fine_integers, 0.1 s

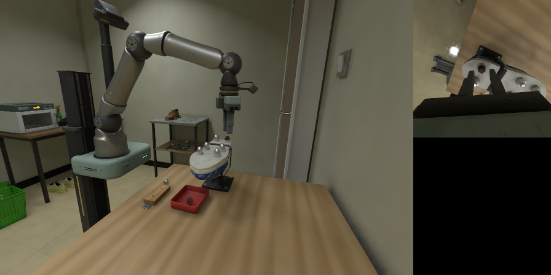R 617 -32 208, 0 0 -100, 49 -87 0, 30. Base. Camera 742 -694 348, -29 92 -25, 95 30 1
61719,-3190,20804,30372,7953,6,2989,0,0,0

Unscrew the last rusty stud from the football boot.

61639,-3162,18966,30401,7845,-26,2989,1,-22,0
